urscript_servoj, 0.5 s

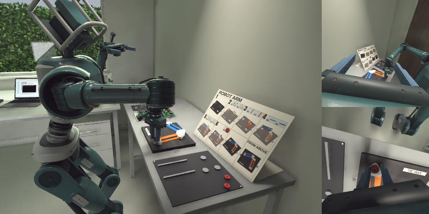R joints 97 31 -114 114 -93 69 -126, 383 -101 52, 0 0 -100, -47 88 0, 28. L joints 6 58 55 132 -56 71 -14, 305 278 453, 59 -81 -7, -81 -58 -12, 110. Torso joints 372. Base. Camera 170 -864 523, 28 89 -36, 96 -29 2
servoj([1.6958, 0.5492, -1.9900, 1.9907, -1.6202, 1.2042, -2.1977]) # right
rq_move(189) # right
servoj([0.0999, 1.0039, 0.9677, 2.3093, -0.9727, 1.2403, -0.2496]) # left
rq_move(0) # left
set_torso([0.372])
set_base([0.000, 0.000, 0.0000])

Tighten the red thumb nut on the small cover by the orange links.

servoj([1.6963, 0.5466, -1.9994, 1.9883, -1.6220, 1.1930, -2.8893]) # right
servoj([0.0943, 0.9916, 0.9699, 2.3148, -0.9759, 1.2445, -0.2548]) # left
set_torso([0.375])
set_base([0.000, 0.000, 0.0001])
